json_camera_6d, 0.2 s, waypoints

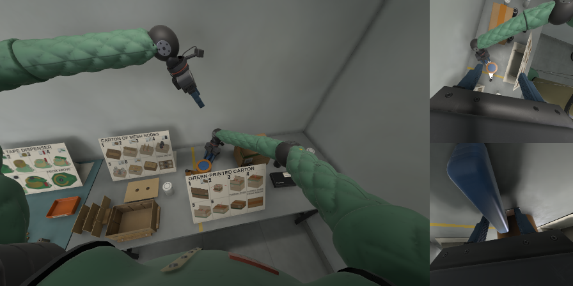R -49 124 1071, -35 88 33, 77 47 -42, 55. L -64 -179 574, 41 53 74, 26 71 -65, 78. Base. Camera 1674, 0 -67 -74
{"right": {"position": [-0.049, 0.124, 1.071], "rotation": [0.528, -0.112, 0.842, 0.775, 0.469, -0.424], "gripper": 0.055}, "left": {"position": [-0.064, -0.179, 0.574], "rotation": [0.875, -0.459, -0.154, 0.259, 0.713, -0.651], "gripper": 0.078}, "base": [0.000, 0.000, 0.000]}

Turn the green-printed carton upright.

{"right": {"position": [-0.049, 0.087, 1.032], "rotation": [0.528, -0.112, 0.842, 0.775, 0.469, -0.424], "gripper": 0.066}, "left": {"position": [-0.065, -0.178, 0.574], "rotation": [0.875, -0.458, -0.154, 0.259, 0.714, -0.651], "gripper": 0.066}, "base": [0.000, 0.000, 0.000]}
